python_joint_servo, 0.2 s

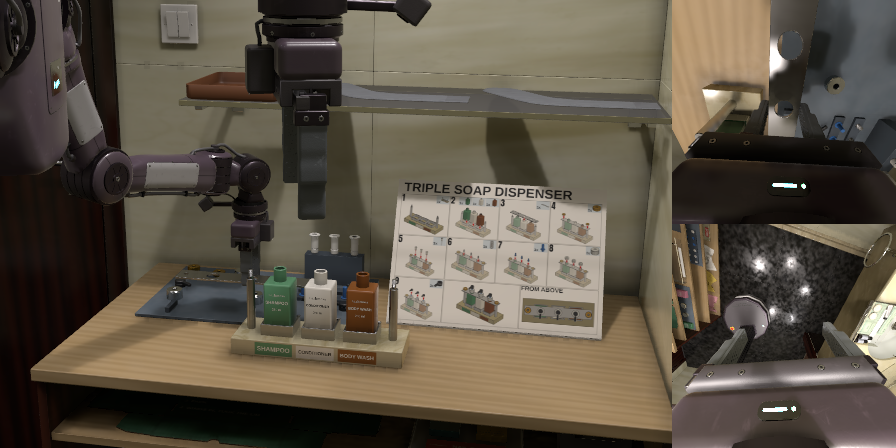R joints 0 135 -5 104 -71 42 109, 390 -469 537, 0 0 -100, 0 -100 0, 110. L joints 11 17 45 64 -29 -83 -38, 400 559 104, -1 1 -100, 33 94 1, 44. Torso joints 927. Base. Camera 306 -1223 721, 14 95 -28, 99 -14 1
right.servo_j([-0.003, 2.352, -0.095, 1.818, -1.245, 0.729, 1.904])
right.gripper.move(0.110)
left.servo_j([0.194, 0.295, 0.779, 1.120, -0.505, -1.446, -0.655])
left.gripper.move(0.044)
torso.move(0.927)
base.move(0.000, 0.000, 0.000)

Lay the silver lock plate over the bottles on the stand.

right.servo_j([0.001, 2.350, -0.097, 1.819, -1.245, 0.729, 1.903])
left.servo_j([0.236, 0.246, 0.722, 1.207, -0.495, -1.539, -0.607])
left.gripper.move(0.038)
